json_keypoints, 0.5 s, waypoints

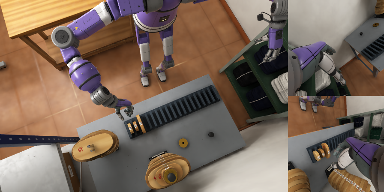R 483 -345 210, 71 -5 -71, -34 86 -39, 25, tips 15 27 125, 23 67 125, 6 67 125, -10 40 66. L 366 428 323, 0 0 -100, -100 0 0, 96, tips 15 12 123, 21 -106 124, 4 -106 125, -13 -107 122. Base. Camera 630 -283 1187, -23 6 -97, 28 96 0
{"right": {"points": [398.2, -339.6, 294.8, 490.4, -364.5, 218.7, 475.2, -325.7, 201.0], "thumb": [14.8, 26.5, 124.8], "index": [23.4, 67.1, 125.1], "middle": [6.3, 66.6, 125.2], "ring": [-9.9, 40.4, 66.3]}, "left": {"points": [365.7, 428.0, 442.8, 307.7, 427.9, 322.8, 423.7, 427.9, 322.8], "thumb": [15.1, 12.0, 123.1], "index": [21.1, -105.7, 124.2], "middle": [4.0, -106.2, 125.3], "ring": [-12.5, -106.9, 121.5]}, "base": [0.0, 0.0, 0.000]}

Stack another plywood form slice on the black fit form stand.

{"right": {"points": [464.0, -283.7, 223.9, 517.1, -300.6, 115.2, 511.8, -255.2, 115.2], "thumb": [15.1, 26.1, 124.1], "index": [23.4, 67.0, 125.1], "middle": [6.5, 67.2, 125.7], "ring": [-9.9, 40.4, 66.6]}, "left": {"points": [365.5, 428.0, 442.8, 307.5, 427.9, 322.8, 423.5, 427.8, 322.8]}}
